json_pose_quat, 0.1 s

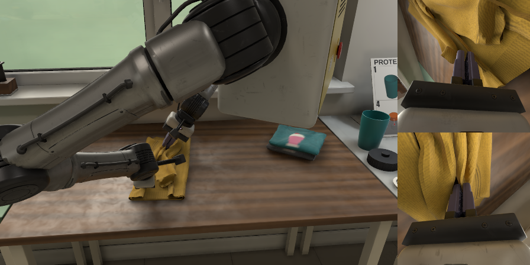R 406 -182 32, 52 23 -82, 75 33 57, 3. L 354 25 41, 37 -60 -71, -37 60 -71, 3. Base. Camera -123 663 584, 38 -80 -46, -90 -43 -1
{"right": {"position": [0.406, -0.182, 0.032], "rotation": [0.164, 0.523, 0.798, 0.250], "gripper": 0.003}, "left": {"position": [0.354, 0.025, 0.041], "rotation": [0.103, -0.252, 0.889, -0.368], "gripper": 0.003}, "base": [0.000, 0.000, 0.000]}

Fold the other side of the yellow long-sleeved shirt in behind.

{"right": {"rotation": [0.164, 0.524, 0.798, 0.250], "gripper": 0.000}, "left": {"position": [0.349, 0.031, 0.039], "rotation": [0.102, -0.252, 0.889, -0.368], "gripper": 0.006}}
